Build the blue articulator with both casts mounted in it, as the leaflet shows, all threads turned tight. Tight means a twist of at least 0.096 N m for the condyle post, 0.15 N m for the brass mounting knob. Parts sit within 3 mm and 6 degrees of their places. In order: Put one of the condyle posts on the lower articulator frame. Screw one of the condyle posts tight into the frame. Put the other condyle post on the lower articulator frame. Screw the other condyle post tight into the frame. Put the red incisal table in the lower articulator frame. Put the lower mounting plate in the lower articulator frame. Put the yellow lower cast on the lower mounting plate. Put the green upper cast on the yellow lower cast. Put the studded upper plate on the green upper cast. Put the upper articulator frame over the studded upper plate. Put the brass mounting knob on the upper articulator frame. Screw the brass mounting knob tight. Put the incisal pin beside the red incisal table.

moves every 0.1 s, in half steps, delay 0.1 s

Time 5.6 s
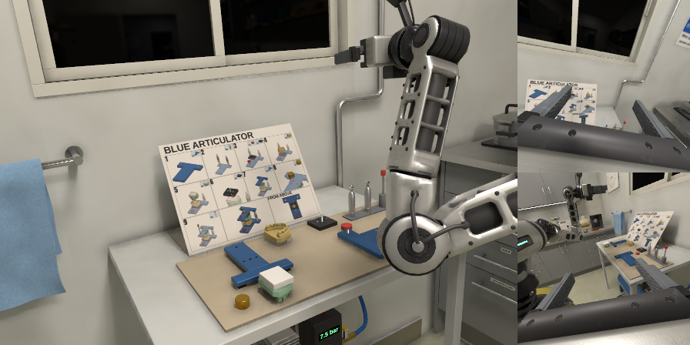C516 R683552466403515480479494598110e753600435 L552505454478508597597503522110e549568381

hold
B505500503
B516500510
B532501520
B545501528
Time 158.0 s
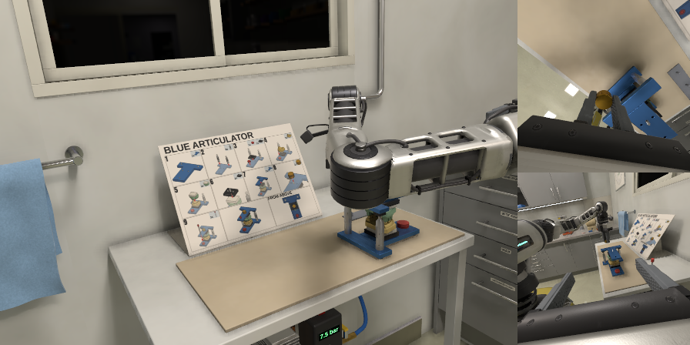C516 R657552503408515464463494593110e731601485 L549580466500600500554500584027e533548399

L586486560e500508594
L581488555e503490583
L573494549e507478574
L548512533e504482539
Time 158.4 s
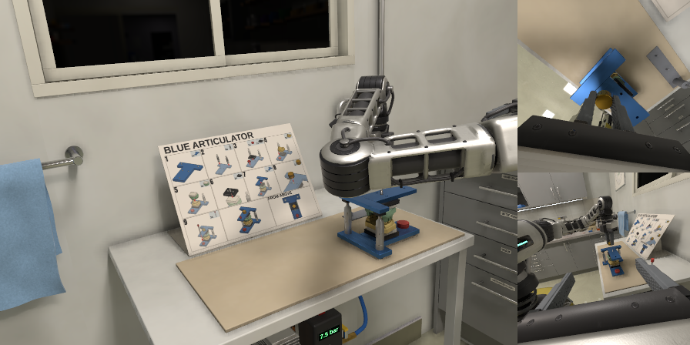C516 R657552503408515464463494593110e731600485 L564578477500600500554500584027e534548414

L522526515e502496512
L506520503
hold
L500500500
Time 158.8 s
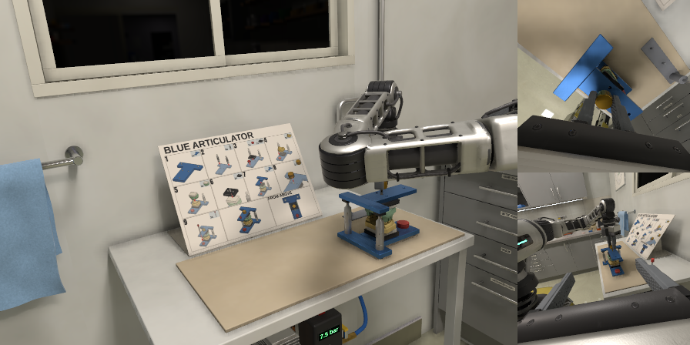C516 R657552503408515464463494593110e731600485 L569582480500600500554500584027e534547420

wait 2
L500502500
L501506502
L501510502
L500512500
L500512500
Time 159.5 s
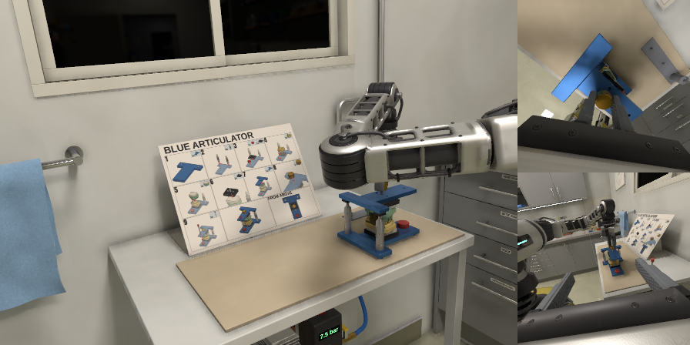C516 R657552503408515464463494593110e731600485 L569583480500600500554500584027e534547420

L500510500
L500508500
hold
hold
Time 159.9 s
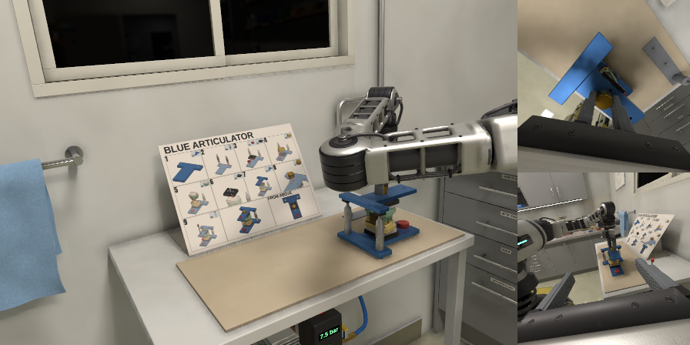C516 R657552503408515464463494593110e731600485 L569585480500600500554500584027e534548419

hold
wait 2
L500502500500548500500
L500502500500596500500
L500502500500616500500
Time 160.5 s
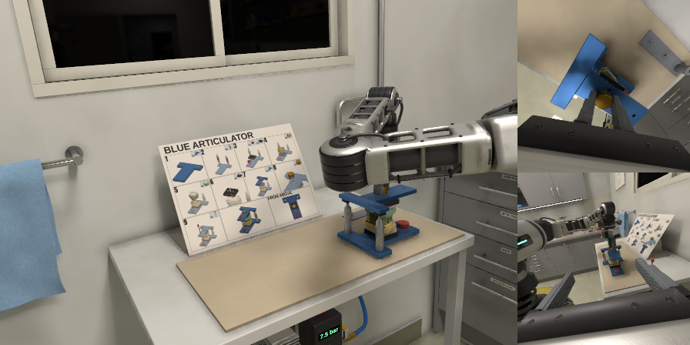C516 R657552503408515464463494593110e731600485 L569585480500600500578500562027e534548419

L500502500500620500500
L500502500500620500500
L500502500500618500500
L500502500500618500500
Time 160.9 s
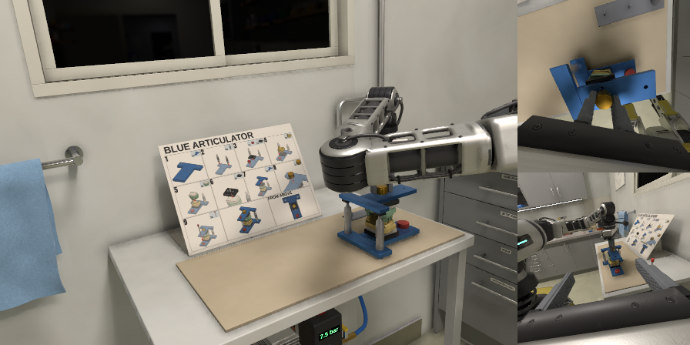C516 R657552503408515464463494593110e731600485 L569585480500600500599500490027e535548419

L500502500500618500500
L500502500500618500500e498496497
L500502500500618500500
L500502500500616500500
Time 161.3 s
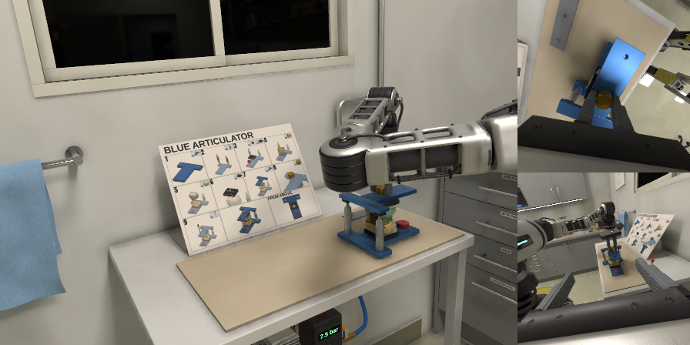C516 R657552503408515464463494593110e731600485 L569585480500600500547500412027e534548419

L500502500500616500500
L502502499500618500500
L502502499500618500500
L500502500500618500500
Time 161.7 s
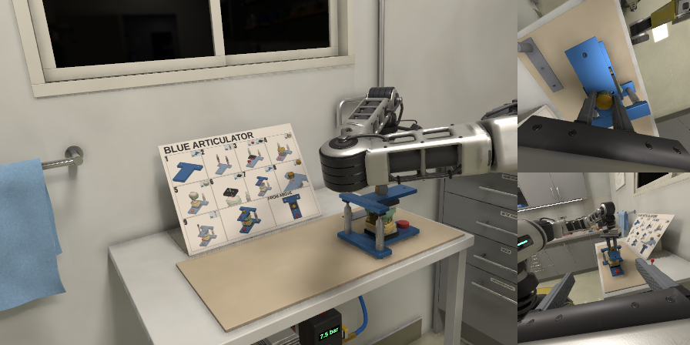C516 R657552503408515464463494593110e731600485 L569585480500600501474501404027e534548419

L500504500500618500500
L500504500500618500500e499494498
L500502500500618500500
L500502500500618500500
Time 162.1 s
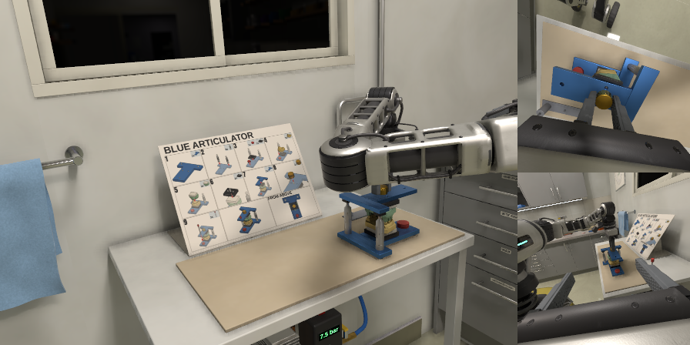C516 R657552503408515464463494593110e731600485 L569585480500600500409500458027e534548419

L500504500500612500500
L500504500500586500500
L500504500500554500510
L499504498500524500509
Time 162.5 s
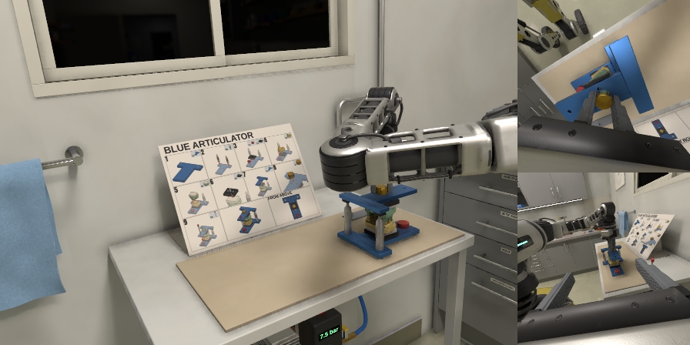C516 R657552503408515464463494593110e731600485 L569585480500600500405500531032e534548419

L499502498500508500500
hold
L501498502500492500500
L501500502500450500500
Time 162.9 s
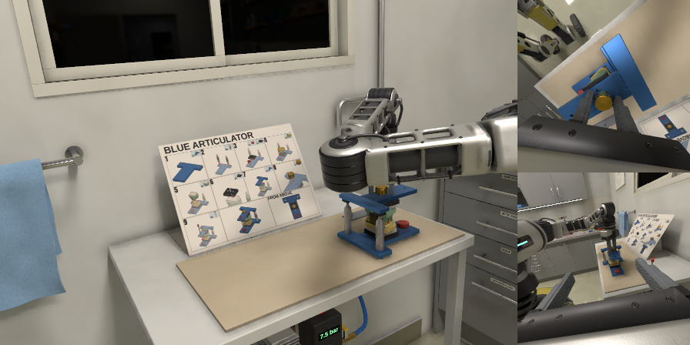C516 R657552503408515464463494593110e731600485 L569585480500600500405500532036e534548419

L500500500500404500500
L500500500500384500500
L500500500500380500500
L500500500500380500500e498494497
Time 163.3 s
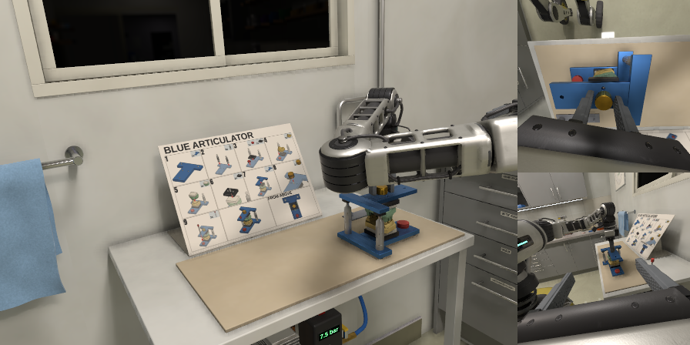C516 R657552503408515464463494593110e731600485 L569585480500600500410500456036e534549419

L500500500500380500500
L500500500500378500500
L500500500500378500500
L500500500500380500500
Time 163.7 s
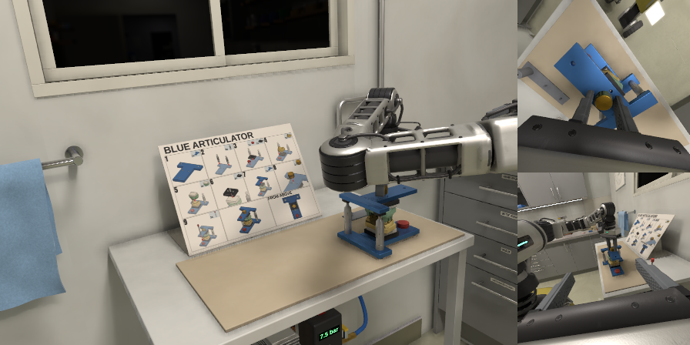C516 R657552503408515464463494593110e731601485 L569585480500600500478500402036e534548419

L500500500500380500500
L500500500500380500500
L500500500500380500500
L500500500500380500500
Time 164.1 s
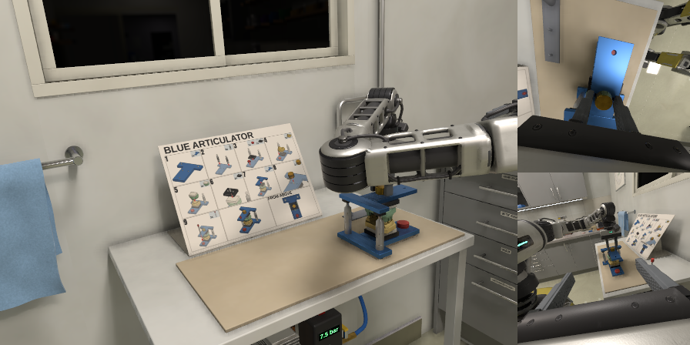C516 R657552503408515464463494593110e731601485 L569585480500600500562500421036e534548419

L500500500500378500500e499494498
L500500500500378500500
L500500500500380500500
L500502500500380500500
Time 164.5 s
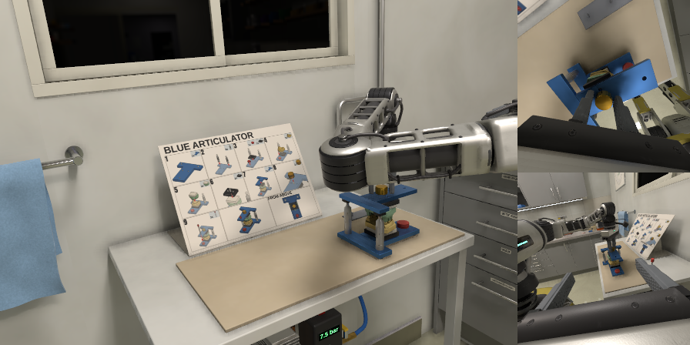C516 R657552503408515464463494593110e731600485 L569585480500600500599500488036e534548419

L500500500500380500500
L500500500500380500500
L500500500500380500500
L500500500500380500500
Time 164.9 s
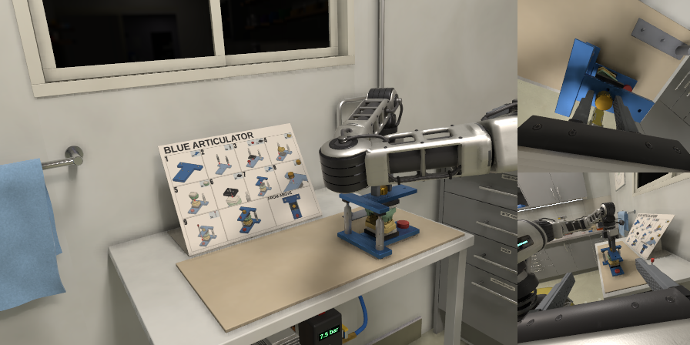C516 R657552503408515464463494593110e731600485 L569586480500600500564500577036e534549419

L500500500500378500500e499496498
L500500500500378500500
L500500500500380500500
L500500500500380500500
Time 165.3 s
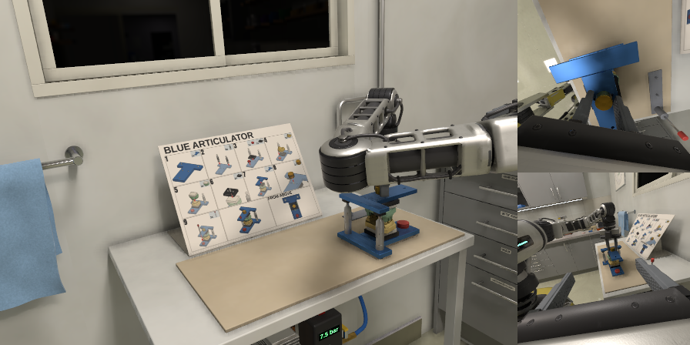C516 R657552503408515464463494593110e731601485 L569586480500600501491499600036e534548419

L500500500500388500464
L500500500500428500500
hold
hold
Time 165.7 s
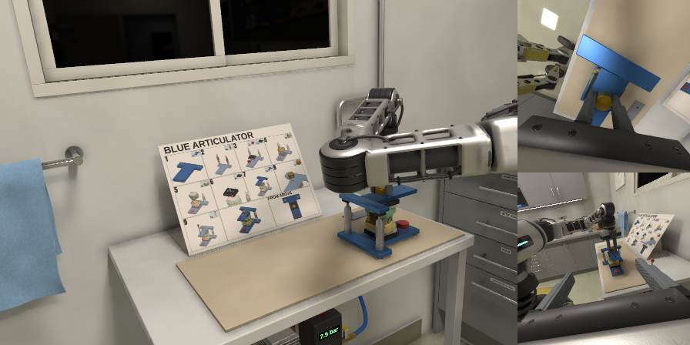C516 R657552503408515464463494593110e731601485 L569586480500600501432499574027e534549419

hold
hold
L500500500500548500500
L500500500500596500500
L500500500498616501500e499494503
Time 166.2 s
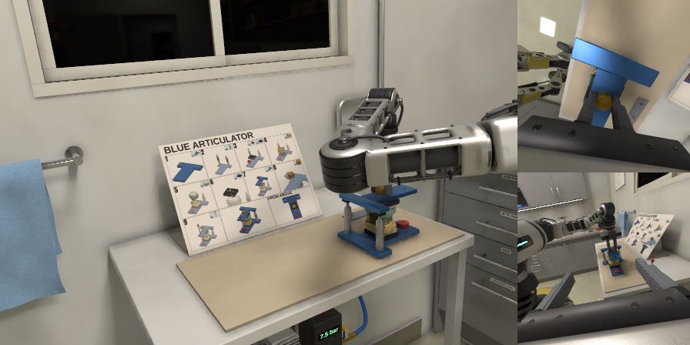C516 R657552503408515464463494593110e731601485 L569586480500600501461499592027e534549419

L500500500498618501500
L500500500500618500500
L500500500500618500500
L500500500500618500500
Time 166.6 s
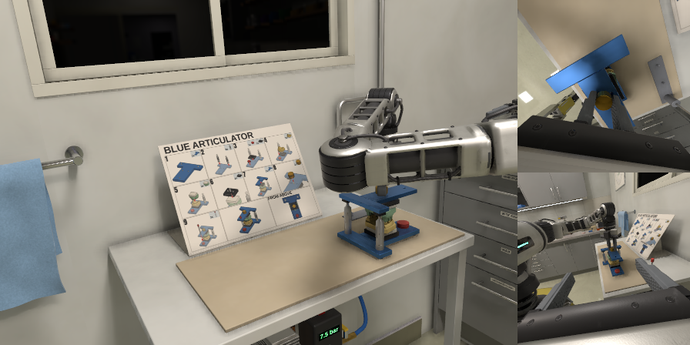C516 R657552503408515464463494593110e731601486 L569586480500600500546500589027e534548419

L500500500500618500500
L500500500500618500500
L500500500501618502500e501492502
L500500500501618502500
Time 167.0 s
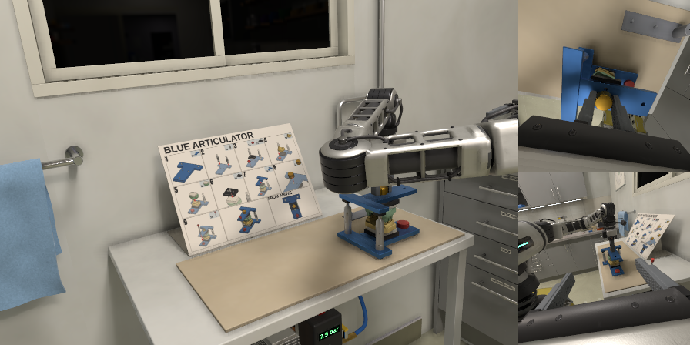C516 R657552503408515464463494593110e731601486 L569586480500600500597500522027e534548419

L500500500500618500500
L500500500500618500500
L500500500500618500500
L500500500500616500500
